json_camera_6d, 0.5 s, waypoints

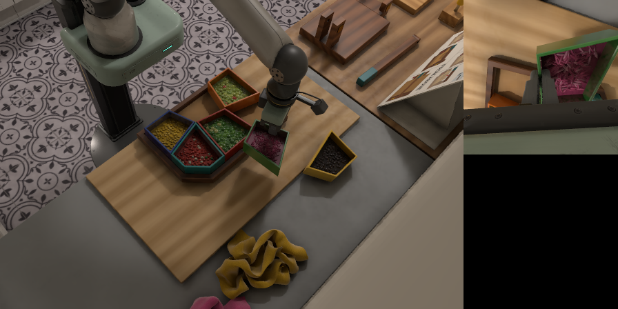R 103 -64 1034, -4 50 87, -41 78 -47, 4. Base. Camera 1845, 3 -50 -87
{"arm": {"position": [0.103, -0.064, 1.034], "rotation": [0.912, 0.370, -0.176, -0.409, 0.783, -0.469], "gripper": 0.004}, "base": [0.000, 0.000, 0.000]}

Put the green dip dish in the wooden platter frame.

{"arm": {"position": [0.108, -0.086, 1.047], "rotation": [0.431, 0.789, -0.437, -0.902, 0.357, -0.244], "gripper": 0.000}, "base": [0.000, 0.000, 0.000]}
